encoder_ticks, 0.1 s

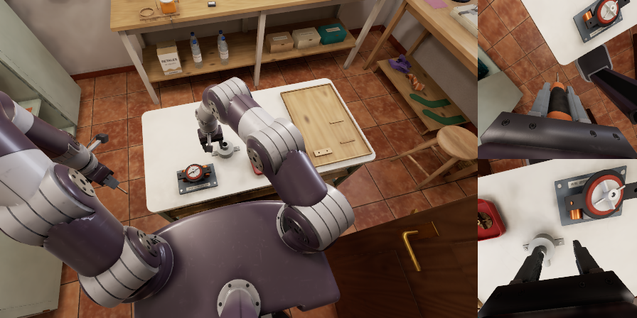R joints -21 68 15 67 0 30 20, 503 -16 138, -1 0 -100, -1 100 0, 60. L joints 27 40 -12 135 -1 17 113, 350 335 310, 0 1 -100, -66 -75 -1, 30. Torso joints 934. Base. Head -13 63. Camera 6 -13 970, 44 -11 -89, -23 -97 0
1806,2826,2218,2807,2051,2394,2280,60,2351,2504,1908,3585,2039,2239,3333,30,934,0,0,2048,1895,2764

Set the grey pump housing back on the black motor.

1869,2876,2194,2748,2043,2425,2225,60,2352,2503,1908,3586,2039,2239,3333,0,934,0,0,2048,1895,2763
